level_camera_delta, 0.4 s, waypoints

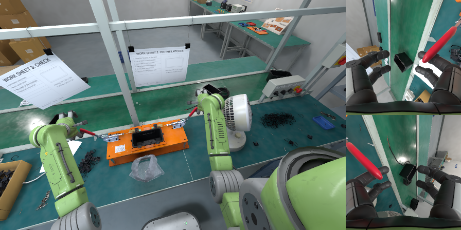R 161 565 605, -3 64 77, -4 -77 64, 56, tips 18 -36 136, 18 36 136, -18 36 136, -18 -36 136. L -507 564 432, -31 64 70, 25 77 -59, 56, tips 18 36 136, 18 -36 135, -18 -36 136, -18 35 136. Base. Head -14 49. Camera 1541, 0 75 66, 100 0 0

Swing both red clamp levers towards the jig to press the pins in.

R451477491499487501499t500500500i500500500m500500500r500500500 L546478514500509500499t500499500i500500500m500500500r500500500 B500500500
